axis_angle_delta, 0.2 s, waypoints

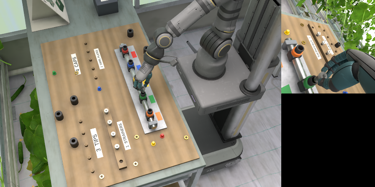R 395 75 124, 1 0 -100, 91 42 1, 11, tips 13 28 105, 20 52 105, 6 50 106. Base. Camera 626 767 1135, -17 -54 -82, -95 30 0

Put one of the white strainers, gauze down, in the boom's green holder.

position: 0.0 0.0 -2.0; rotation: -0.57 0.76 -0.31 0.7; gripper: 0.0; thumb: 0.1 1.0 -0.3; index: -0.1 -0.5 -0.1; middle: 0.0 -0.5 -0.2
base: 0.0 0.0 0.0
